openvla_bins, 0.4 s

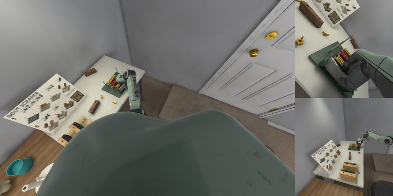R -241 -143 997, 6 25 97, -95 -29 13, 20, tips 20 37 148, 28 76 150, 5 75 150, -16 76 145. Base. Camera 890, 0 -46 -89

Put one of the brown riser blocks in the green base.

110 119 76 132 118 131 84 128 120 128 128 136 128 128 137 128 128 136 128 128 128 128
